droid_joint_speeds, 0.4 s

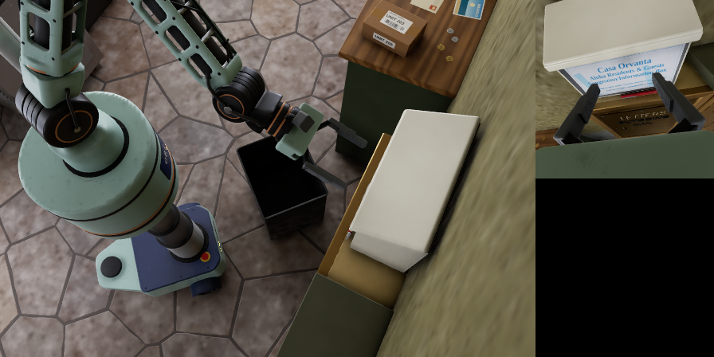R joints -28 28 -64 126 4 -26 24, 551 -331 1474, 66 -67 -34, -71 -70 0, 80. Torso joints 469. Camera 375 -599 2189, 4 37 -93, 95 -30 -8

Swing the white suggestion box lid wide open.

[0.22, 0.21, 0.12, -0.15, 0.03, -0.26, 0.09, 0.00, 0.000]
